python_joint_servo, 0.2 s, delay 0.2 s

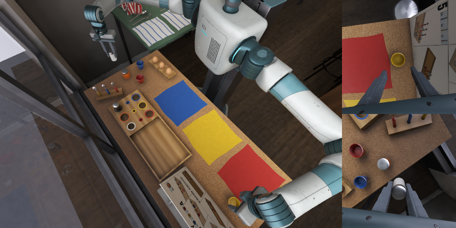R joints 79 62 -71 108 88 -101 -7, 556 -388 150, 0 0 -100, 80 -61 0, 35. L joints 83 94 -82 101 -89 91 -74, 418 652 130, 0 -1 -100, 99 14 0, 66. Torso joints 664. Base. Camera 629 463 892, -22 -37 -91, -86 52 -1
right.servo_j([1.385, 1.078, -1.235, 1.892, 1.537, -1.760, -0.123])
right.gripper.move(0.035)
left.servo_j([1.450, 1.632, -1.426, 1.771, -1.549, 1.589, -1.287])
left.gripper.move(0.066)
torso.move(0.664)
base.move(0.000, 0.000, 0.000)

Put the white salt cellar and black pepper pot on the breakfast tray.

right.gripper.move(0.031)
left.servo_j([1.413, 1.641, -1.453, 1.722, -1.563, 1.525, -1.345])
